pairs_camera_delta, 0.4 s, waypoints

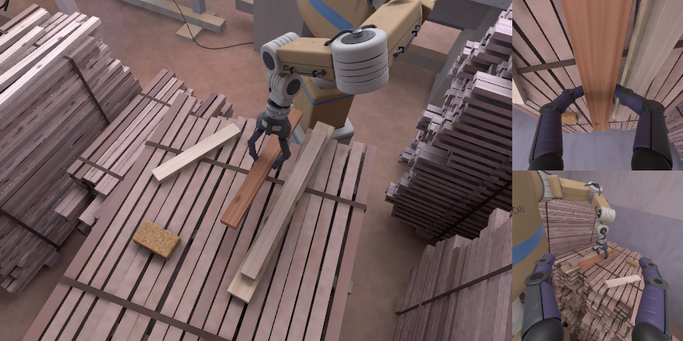R -2 -553 959, 23 86 -45, -95 11 -28, 126, tips 0 -74 146, 0 74 147. L 25 -28 927, -18 78 61, 89 39 -23, 38, tips 0 30 145, 0 -24 146. Camera 1874, 0 -52 -85

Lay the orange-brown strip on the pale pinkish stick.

R: position x=+1 y=+1 z=-1 rotation rx=+0.0 ry=+0.0 rz=+0.1 | L: position x=+53 y=+46 z=-38 rotation rx=-0.2 ry=+0.2 rz=-0.3 grip=-15 thumb thumb_x=+0 thumb_y=-31 thumb_z=-13 index index_x=+0 index_y=+42 index_z=-22
